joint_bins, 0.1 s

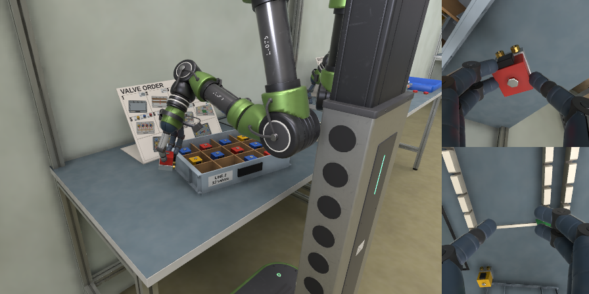R joints 65 -7 121 36 -94 124, 287 -513 152, 0 0 -100, -100 0 0, 44, tips 0 -31 146, 12 30 147, -12 30 147. L joints 1 -25 133 -43 -111 -73, 310 305 138, 21 9 -97, -46 89 -2, 33, tips 0 24 145, 12 -27 146, -12 -26 146. Torso joints 722. Base. Camera -367 733 512, 66 -63 -41, -69 -73 1

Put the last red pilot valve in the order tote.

128 128 128 128 128 128 87 128 128 128 128 128 128 128 128 128 105 123 132 127 128 115 37 128 128 128 128 128 128 128 128 128 128 128 128 128
